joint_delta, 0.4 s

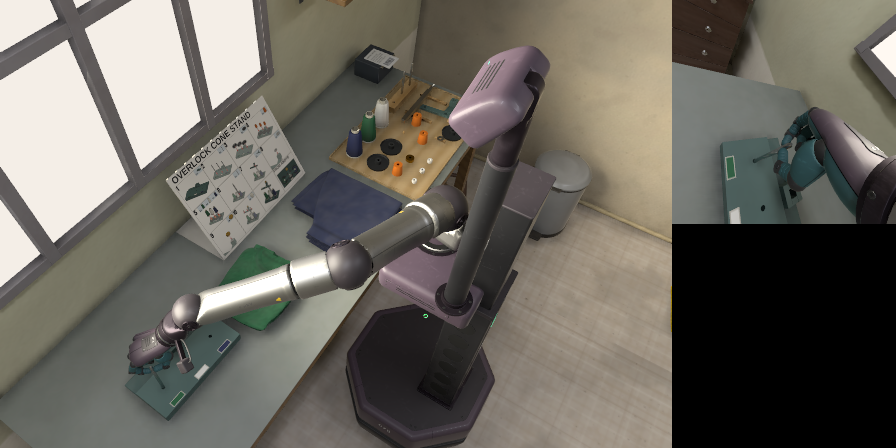R joints -77 73 -47 48 -125 -32 168, 457 666 127, 6 6 -100, 64 76 8, 0, tips 18 36 106, 19 54 108, 7 45 63, -10 43 56, -22 41 51. Torso joints 709. Base. Camera -177 860 1363, 33 -51 -79, -83 -55 1

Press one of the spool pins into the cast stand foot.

R501509503500505508497500t501507497i501494496m500500500r500500500l500500500
